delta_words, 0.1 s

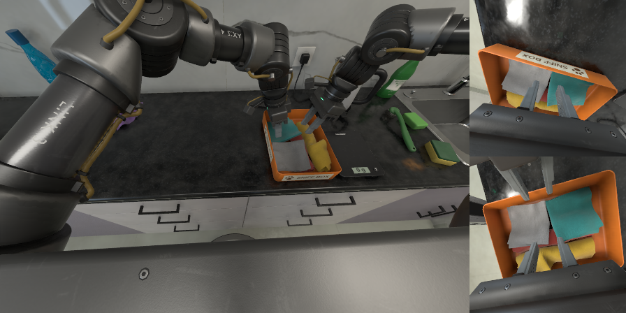R 260 405 403, -27 96 -7, -6 6 100, 37. L 153 418 398, 26 97 -3, -8 6 100, 35. Base. Head -3 56. Camera 521, 0 83 56, 100 0 0

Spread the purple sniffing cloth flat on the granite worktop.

R right 0 L left 14 up 7 near 1 ccw 1 tipleft 1 open 3 B500500500
